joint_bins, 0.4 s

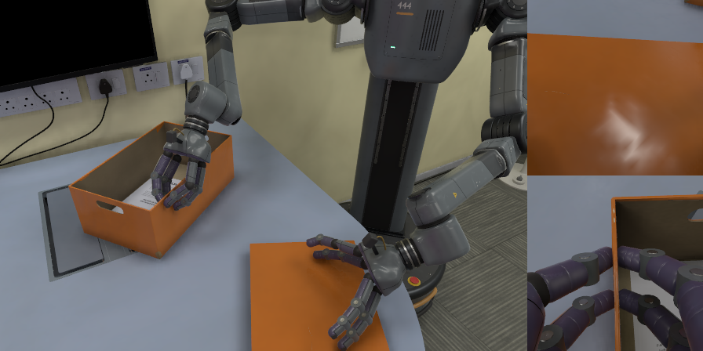R joints 31 86 -56 110 35 -35 151, 699 -512 125, 70 -10 -71, -14 -99 0, 0, tips 22 -7 175, 22 8 175, -22 8 175, -22 -7 175. L joints 40 8 -41 65 77 -46 36, 799 -129 50, 33 -82 -46, -93 -38 1, 151, tips 22 115 156, 22 -115 159, -22 -117 158, -22 116 159. Torso joints 615. Camera 1373 -75 716, -80 -24 -56, -29 96 0

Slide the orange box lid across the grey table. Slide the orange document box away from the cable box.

140 88 133 115 117 91 127 0 128 128 128 128 128 128 128 128 128 128 128 128 138 135 143 107 150 105 96 255 128 128 128 128 128 128 128 128 128 128 128 128 128
